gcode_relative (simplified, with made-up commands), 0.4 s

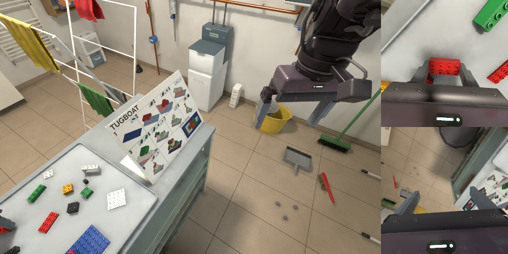R 387 -216 424, 0 0 -100, 0 100 0, 110. L 298 634 32, 0 0 -100, 22 -98 0, 62. Base. Camera 133 0 701, 66 -3 -75, -4 -100 0

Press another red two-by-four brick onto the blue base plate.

T1 G91 G1 X-0.3 Y-0.1 Z0.1
T2 G91 G1 X-20.3 Y-31.5 Z35.9 A-0.2 B-0.1 C17.2 S52.5
